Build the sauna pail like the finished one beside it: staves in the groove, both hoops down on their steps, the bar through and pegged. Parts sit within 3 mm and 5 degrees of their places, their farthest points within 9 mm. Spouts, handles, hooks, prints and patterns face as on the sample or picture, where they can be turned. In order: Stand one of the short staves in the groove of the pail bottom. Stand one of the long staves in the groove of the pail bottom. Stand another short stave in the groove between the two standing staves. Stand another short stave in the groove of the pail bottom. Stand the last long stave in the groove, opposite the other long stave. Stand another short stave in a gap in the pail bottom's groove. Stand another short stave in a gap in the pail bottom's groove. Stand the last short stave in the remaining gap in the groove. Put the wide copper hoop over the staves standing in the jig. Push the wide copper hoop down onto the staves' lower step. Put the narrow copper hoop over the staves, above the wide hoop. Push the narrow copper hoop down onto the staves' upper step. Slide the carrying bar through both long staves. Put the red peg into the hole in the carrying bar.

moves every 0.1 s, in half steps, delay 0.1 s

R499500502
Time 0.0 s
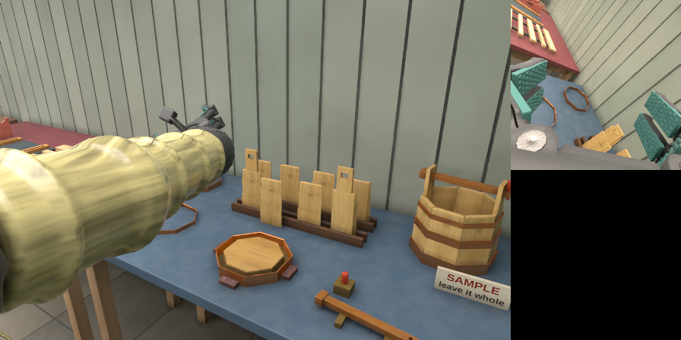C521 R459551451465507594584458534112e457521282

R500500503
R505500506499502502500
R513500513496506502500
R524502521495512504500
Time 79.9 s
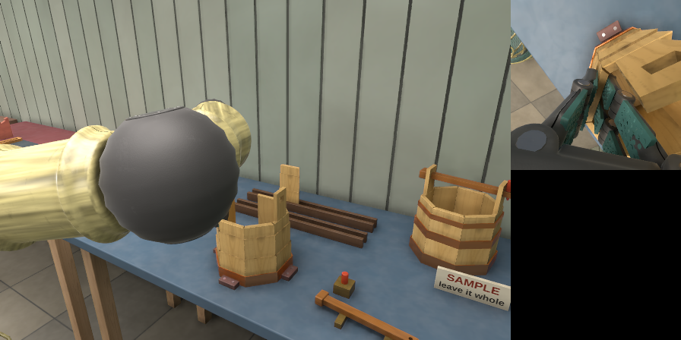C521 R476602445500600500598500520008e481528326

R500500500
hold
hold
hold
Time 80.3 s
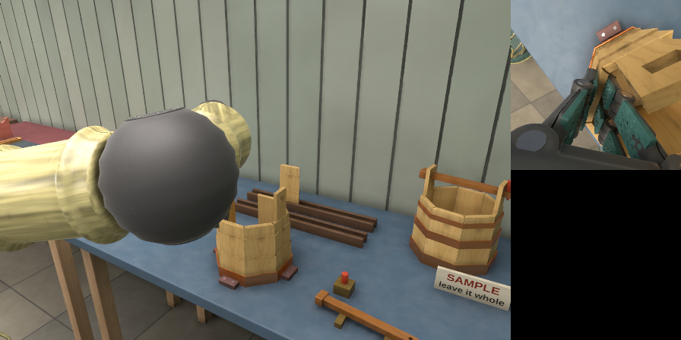C521 R476602445500600500598500520008e481528325

hold
hold
R499500502500500500521
hold
hold
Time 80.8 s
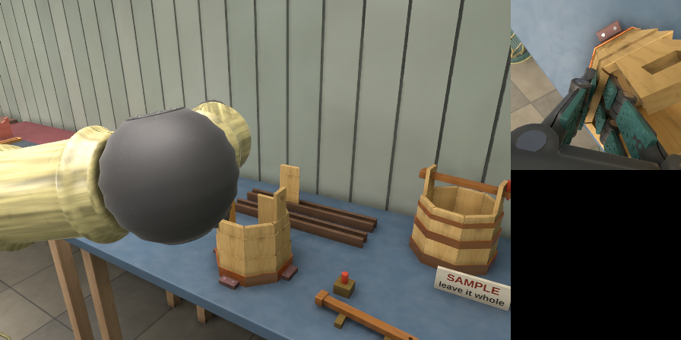C521 R476602445500600500598500520012e481528326

hold
hold
R500486500
R500468500
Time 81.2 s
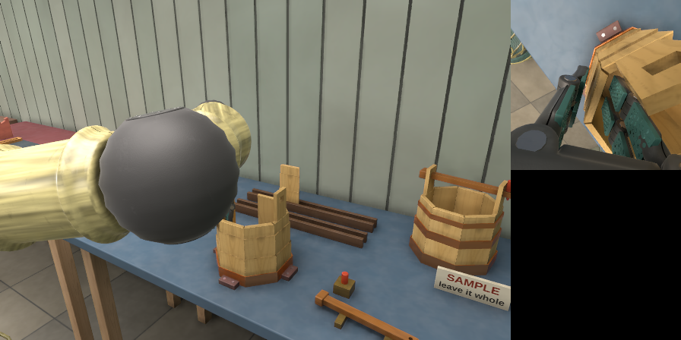C521 R476602445500600500598500520029e481528326

R499442502
R499420502
R500400503
R502390507e490462503
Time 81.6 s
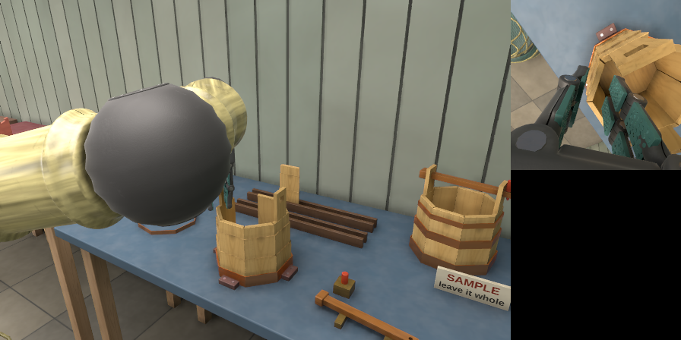C521 R476588445500600500598500520029e479523325

R511398519500496500500e495466516
R521416534500490500500e499468534
R534450557499484502500e506476558
R545482576499478502500e513488578
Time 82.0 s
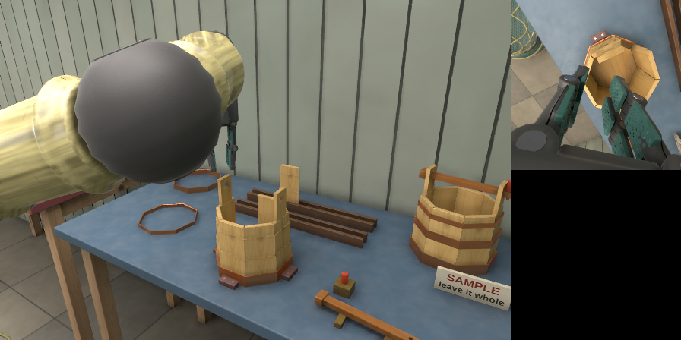C521 R479567450500600501597500526029e478515328

R555512589500474500500e517502589
R559532594501472498500e517512595
R559542594501472498500e515518595
R559544597501472498500e512522598
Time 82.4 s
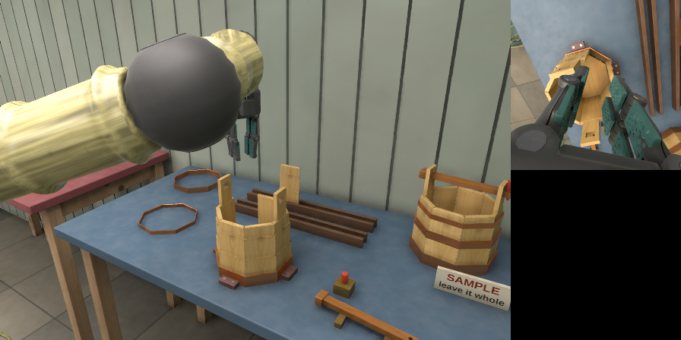C521 R492570469499600500590501544029e481514347

R559546597501472498500e508526600
R559544597502472497500e504528599
R560544595501472496500e500532601
R562544596501472496500
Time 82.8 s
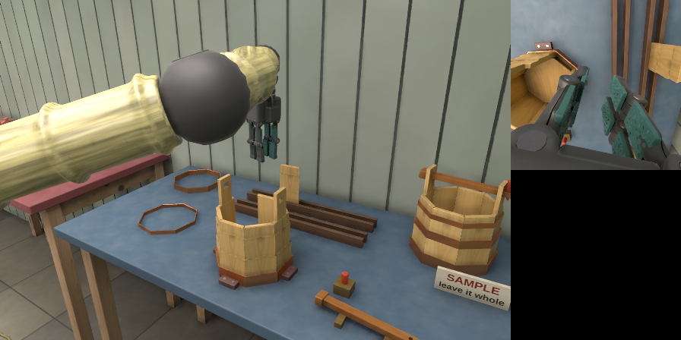C521 R503578488499600500580501560029e483520369

R559546597501474498500
R559544594501474498500
R552538583502476497500
R543534572502478497500
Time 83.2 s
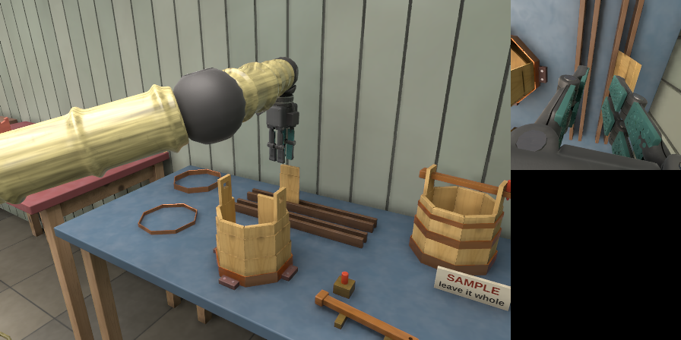C521 R518588511499600500564501577029e481527394

R532526553502484497500
R523518536501490496500
R515508517500494497500
hold
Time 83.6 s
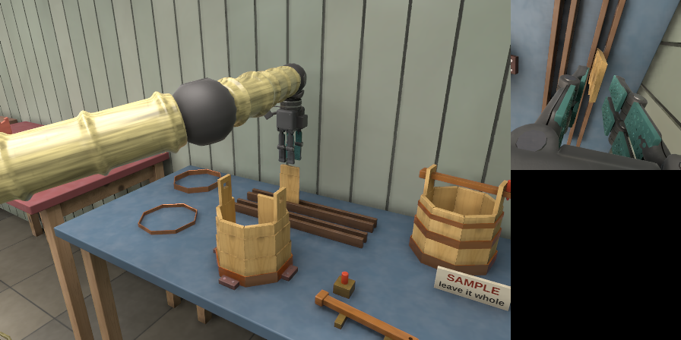C521 R524592521500600500556500583029e476533410

R500500500501500498500
hold
R499502502
R499512502
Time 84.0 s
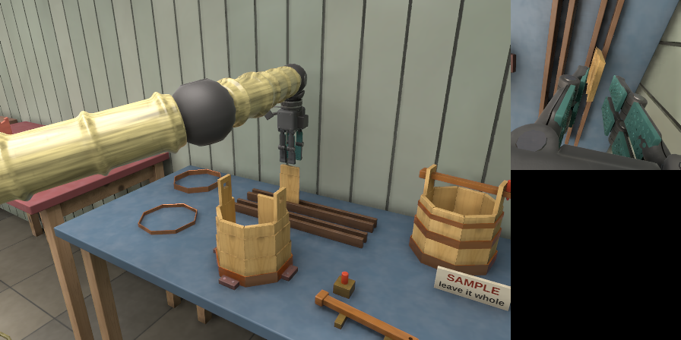C521 R525593521500600500555500583029e476534411

R498524499
R498532499
R498536499
R497534500
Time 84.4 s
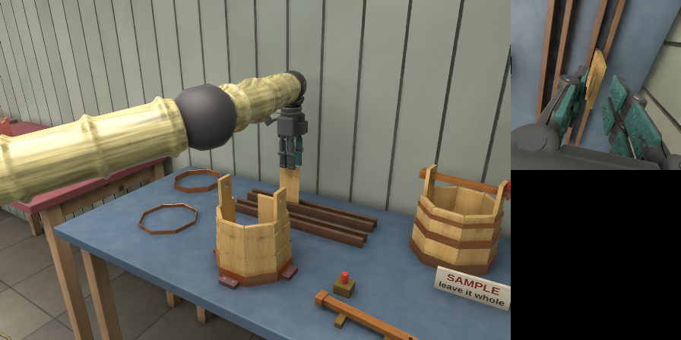C521 R524597521500600500555500583029e476536411

R499528502
R500516500
R500504500500500500471
hold
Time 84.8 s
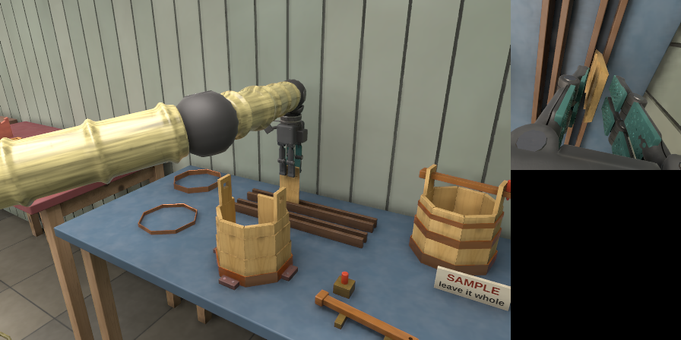C521 R524603521500600500555500583029e477539411

R500496500
hold
hold
hold
hold
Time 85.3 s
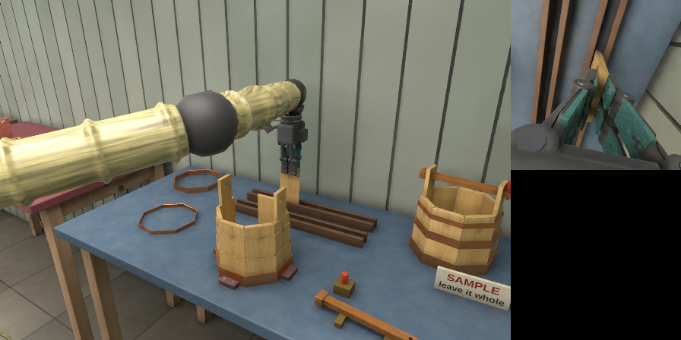C521 R524603521500600500555500583008e476539411

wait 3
R498500499
hold
hold
R500482500
R498464499
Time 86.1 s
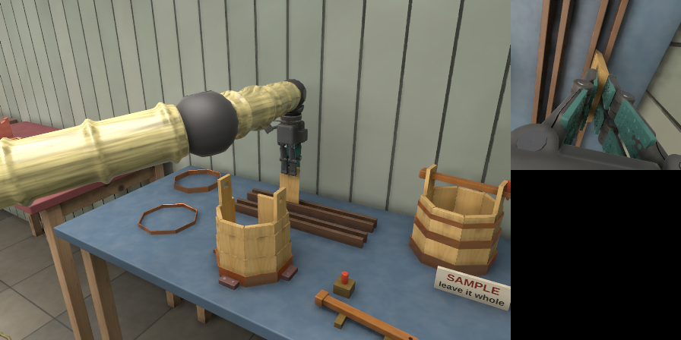C521 R524603521500600500555500583008e477539411

R495454496501506498500
R493458492500512500500
R485474483499526502500
R477488474500542500500
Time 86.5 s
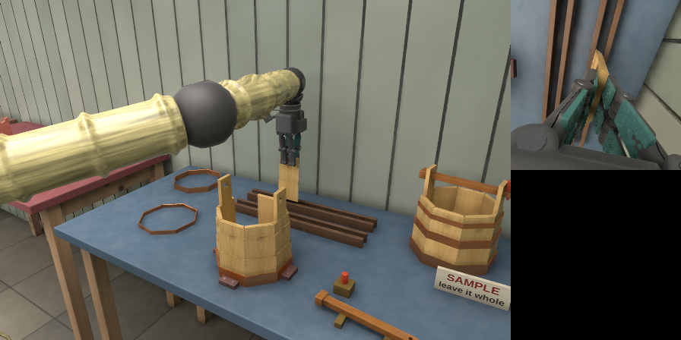C521 R524595520501600501559499581008e477534409

R472494468500552500500
R471494465499556502500
R469494465499558502500
R467494467500558500500
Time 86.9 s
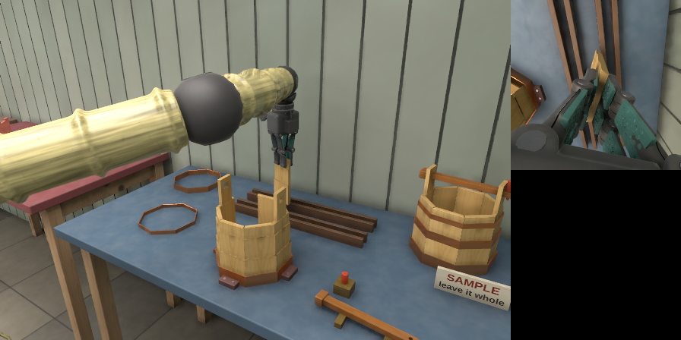C521 R517593513501600500587499549008e479530400

R469494465500558500500
R469494465499558502500
R469496465499558502500
R469496465500558500500
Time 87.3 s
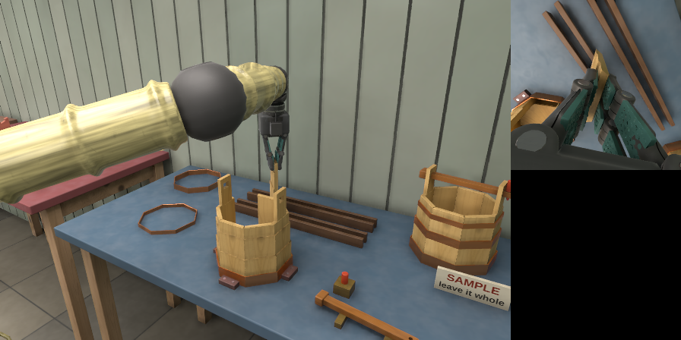C521 R511592506501600500599499512008e481525390

R470494464502558501500
R467492464500558503500e505488458
R469492465499558502500e502486461
R469496465497558500500e500482464
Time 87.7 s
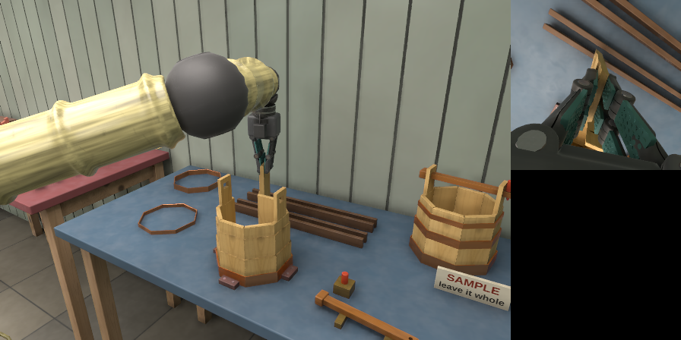C521 R503591497500600501593500463008e482521380

R469494465499558502500e500482464
R469492465500558500500
R469494465500558500500
R469496465499558502500
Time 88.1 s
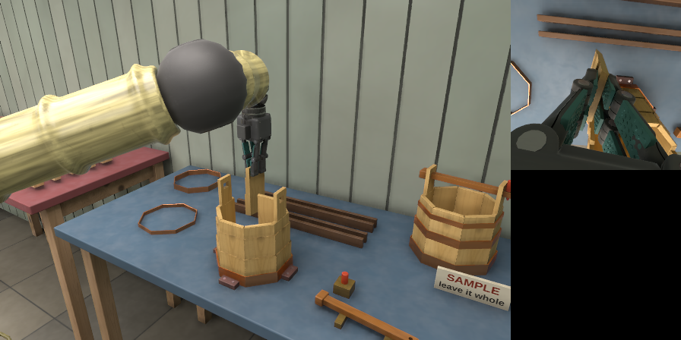C521 R496590489501600500568500427008e482517372

R470496464499558502500
R472498458500556500500
R482508445500544500500
R491518440499532502500
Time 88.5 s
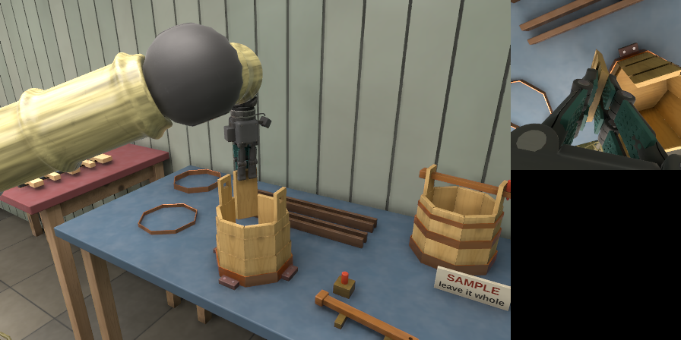C521 R490590480501600500531500405008e481512363

R499520449499518502500
R503516464500506500500
R501508483
Re502508494
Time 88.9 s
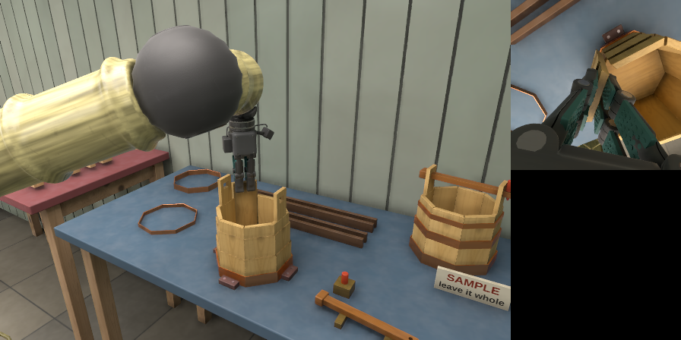C521 R490594470500600501520501402008e481513353

hold
hold
R500498500
R500500497
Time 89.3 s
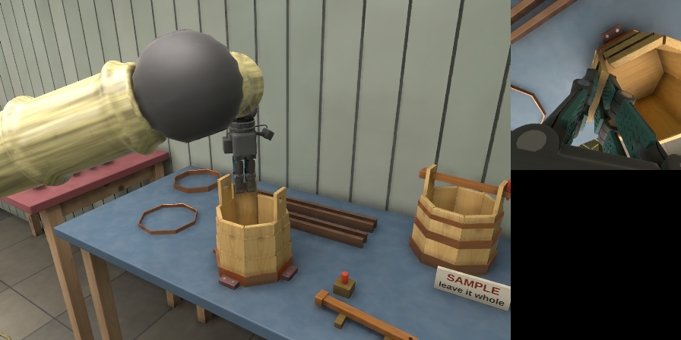C521 R490594470500600500521500402008e481514352

R501504493
R502506491
R502506491
R501506493
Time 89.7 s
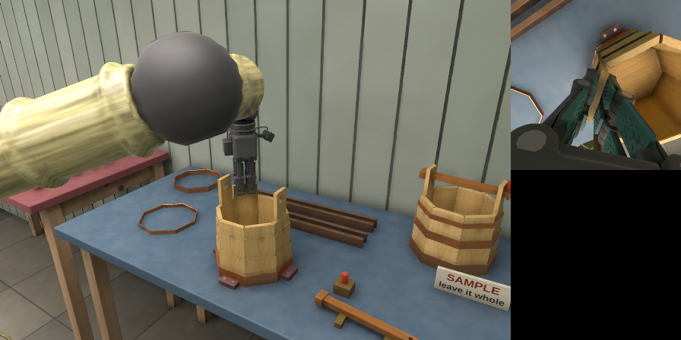C521 R491595469500600500521500402008e481514351

R501508496
R500510497
R500510500
R500510500
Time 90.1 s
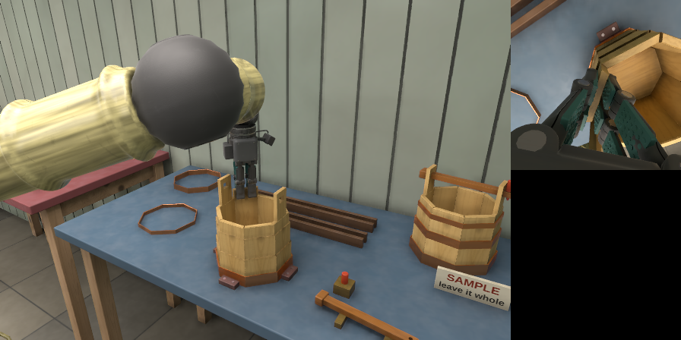C521 R491597468500600500521500402008e482515350

R500510500
R498510499
R499510502
R499510502
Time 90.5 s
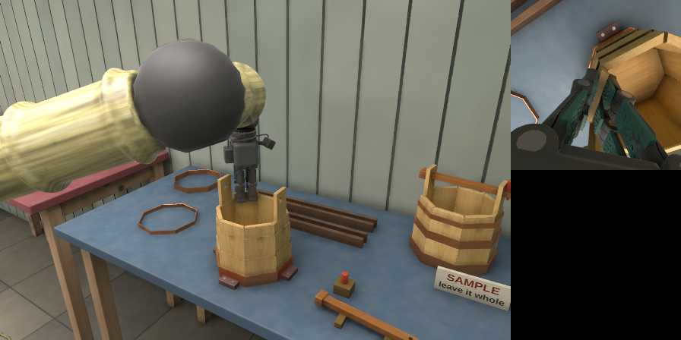C521 R491599468500600500521500402008e482516350

R499510502
R500510500
R498510499
R498510499
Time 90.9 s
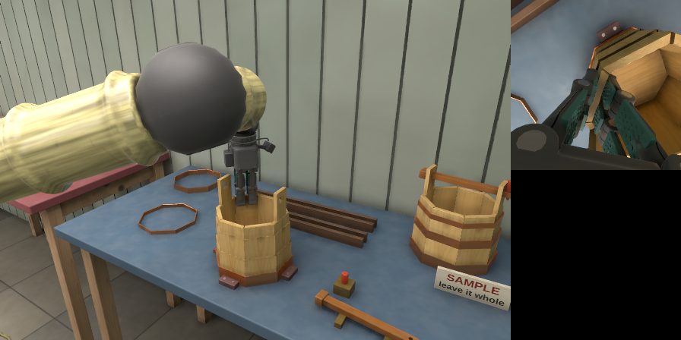C521 R491602468500600500521500402008e482517351

hold
R500500500500500500500
hold
hold
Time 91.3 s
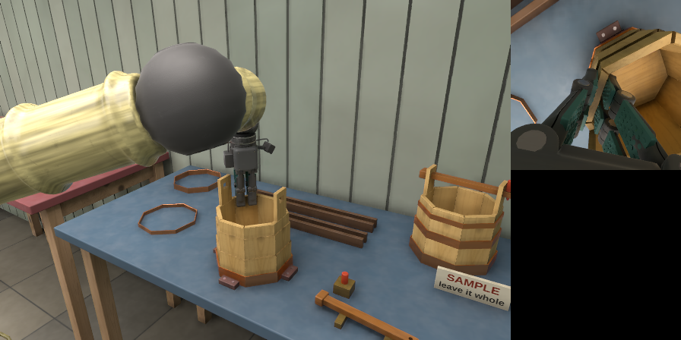C521 R491602468501600501521500402008e482517351

hold
R499500502
hold
R499500502500500500521
hold
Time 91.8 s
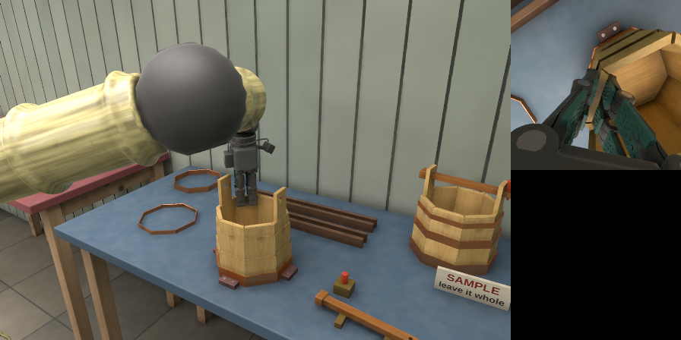C521 R491602468501600500521500402009e482517351

hold
hold
hold
R500490500
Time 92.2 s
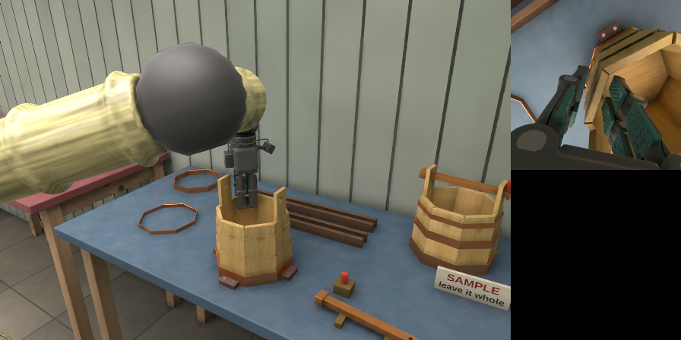C521 R491602468501600501521500402029e482517351

R500474500499500502500
R500454500
R499434502
R495432506500500497500
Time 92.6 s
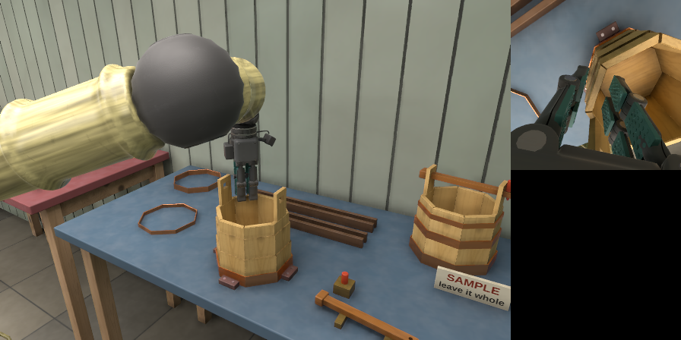C521 R491595468500600500521500402029e482515350

R493442515501498496489
R489468530502494491500
R484494546503490487500
R477516566504484482500
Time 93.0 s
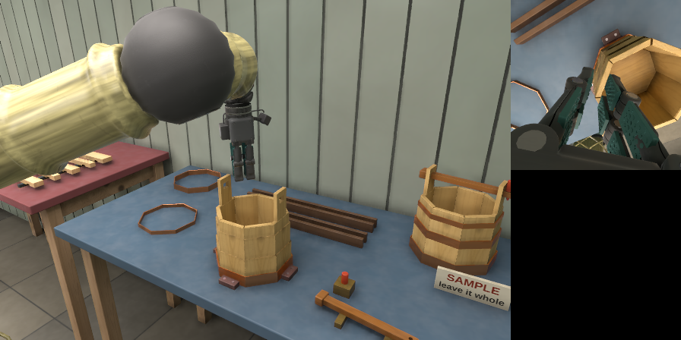C521 R489585472505600501524500403018e480508352

R470530583507482478500e500500571
R467538594510480475500
R467540598511478473500
R464540599512478474500
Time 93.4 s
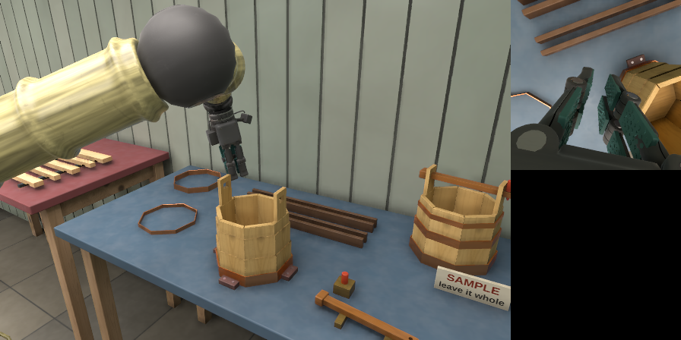C521 R484590488519598507535500406018e479507367

R463540600514478475500
R464540601515476474500
R464540601517476475500e487518581
R463540600518478476500e489528580
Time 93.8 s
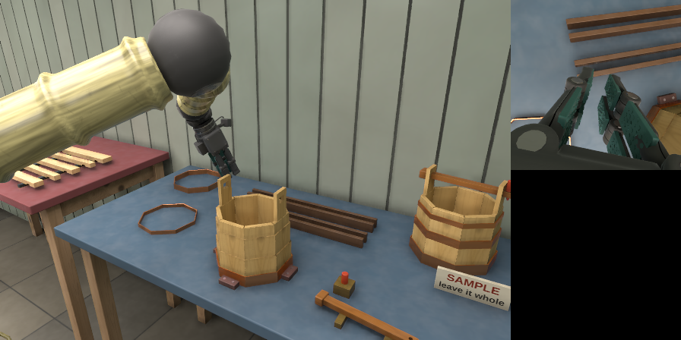C521 R477599510535591520551499414018e476508387

R463540600520478475500
R463540603521476476500
R463540603520476478500
R463540600522478479500
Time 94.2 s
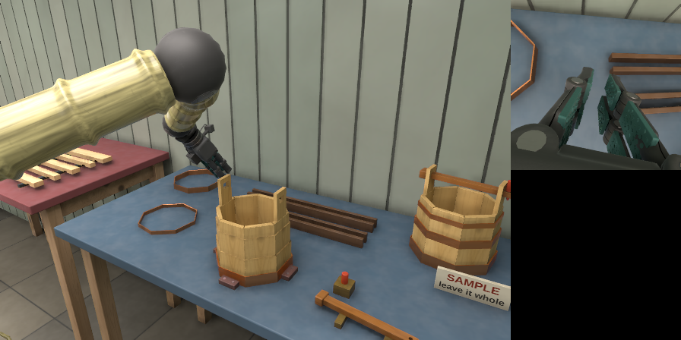C521 R468609535547579541566500425018e473513405

R465540597523478480500
R468534587521480483500
R472530575518482486500
R480522555514486488500
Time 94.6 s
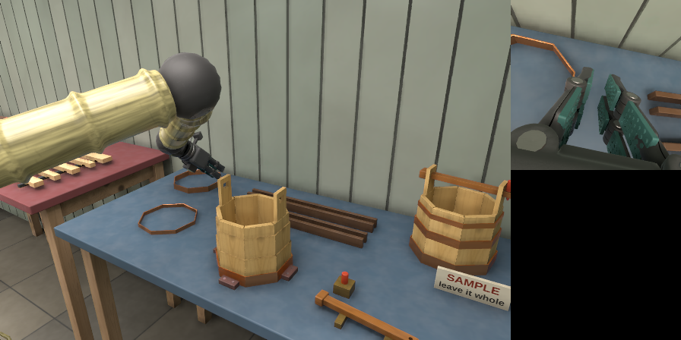C521 R461616554549566556576500435018e469524420

R486514537511490493500
R492506519
R497504508504498498500
hold
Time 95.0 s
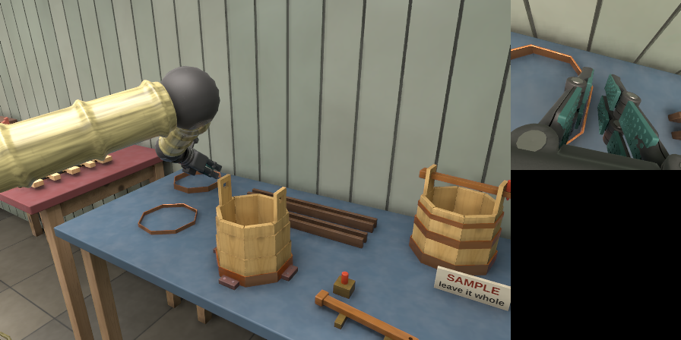C521 R458620563548559565580500440018e467530426

R501500498500500500500
R501498498
hold
R500506503
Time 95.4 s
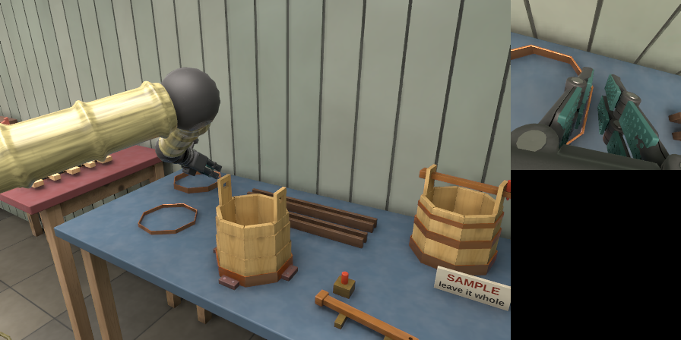C521 R458620563548559565580500441018e468530425

R502516504
R504524505
R505526504
R503524502
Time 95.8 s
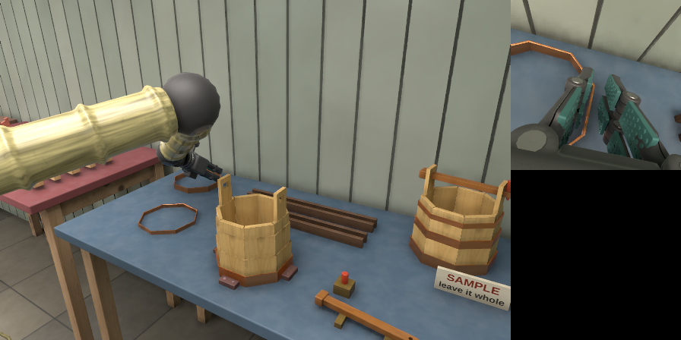C521 R459623564548559565580500441018e468533426

R502522501
R502514501
hold
hold
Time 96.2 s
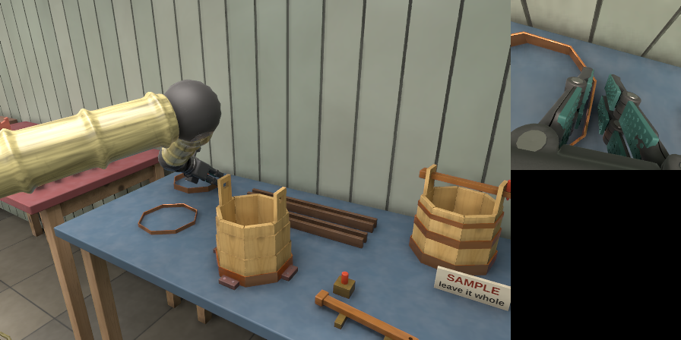C521 R459628564548559565580500440018e468536427

R498498499500500500482
hold
hold
hold
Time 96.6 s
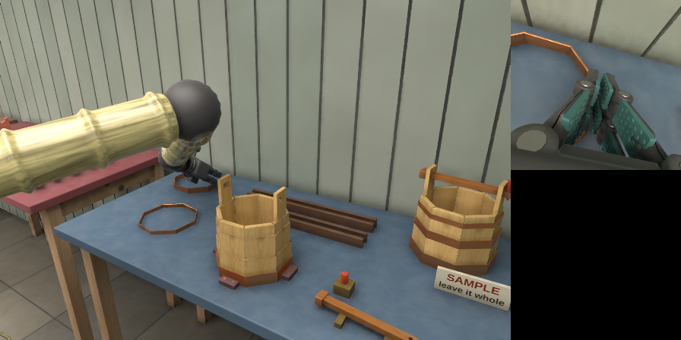C521 R459627564548559565580500441002e468536427

R499500502
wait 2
R500496500
R501484498
R502466497
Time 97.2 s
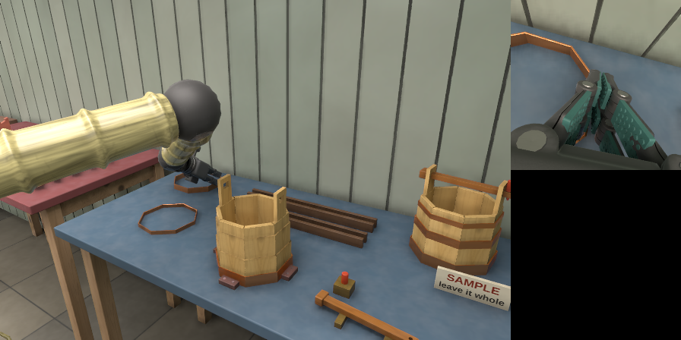C521 R459627564548559565580500440002e468536427

R503442490
R506424479500504500500
R511416463500506500500
R516420444500510500500
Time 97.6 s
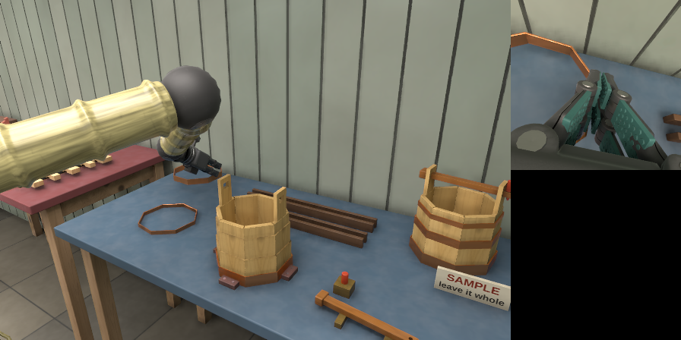C521 R460616562549558565580500440002e468528423

R521432428498512499500
R527444417498514499500
R529456411497514500500
R529462408497514500500
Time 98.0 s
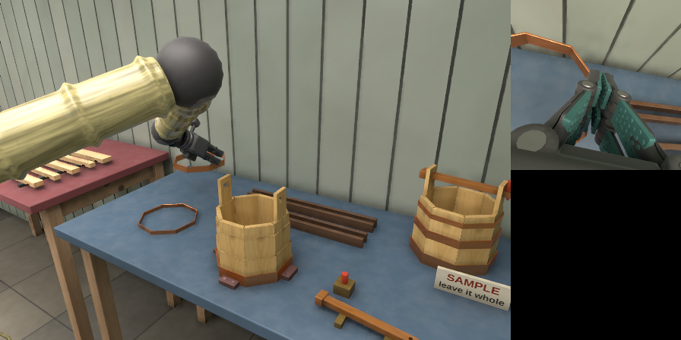C521 R464602549554558561576499434002e472516410

R529464408498516499500
R528462405498516499500
R528462405498516499500
R530462407498516499500
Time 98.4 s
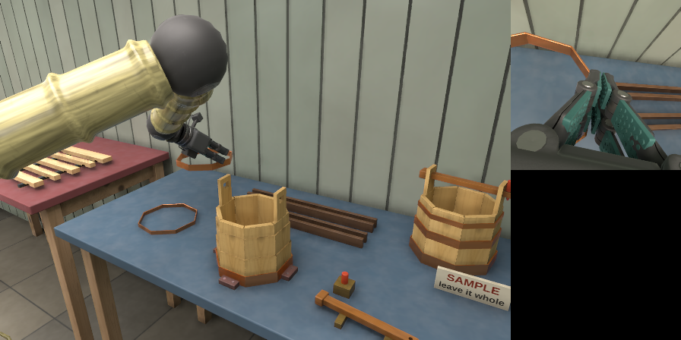C521 R470592526561559553567498426002e475508393

R529464408498516499500
R529464408497516500500
R530464407497516500500
R530462407498516499500
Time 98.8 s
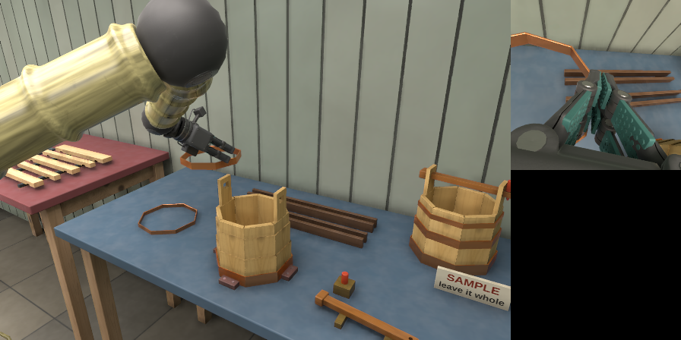C521 R476585508566559547559497420002e476502376

R527462407498516499500
R527464407496516499500
R528464405496516499500
R530462407498516499500
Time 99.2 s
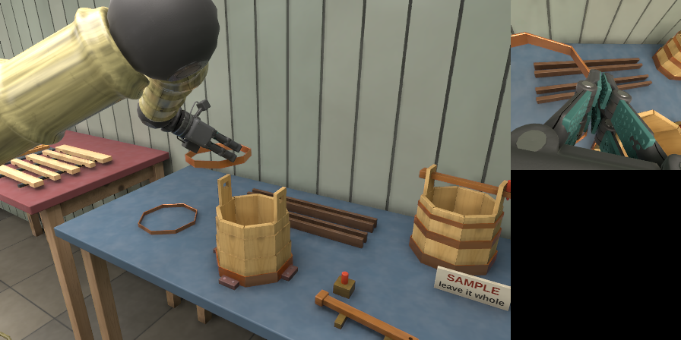C521 R483575485572559537549495413002e475497357

R530462407498516499500
R527464407498516499500
R529464408498516499500
R530462407497516500500
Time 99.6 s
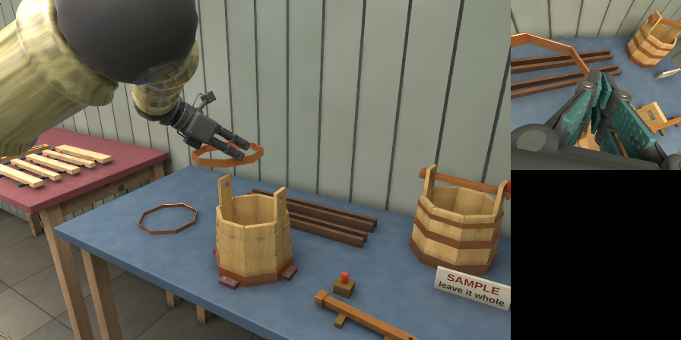C521 R489567464576559528539494408002e472496337

R528460405497516500500
R528462405498516499500
R527472410498516499500
R524486420497514500500
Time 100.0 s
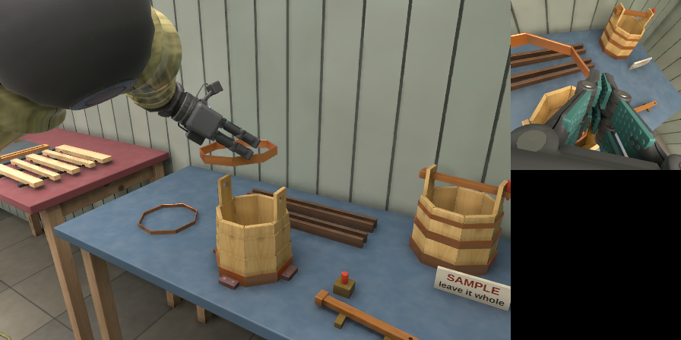C521 R495559443579559519529493404002e467497317

R518512441497512500500
R514534460498508499500
R508542481
R503534492500502500500
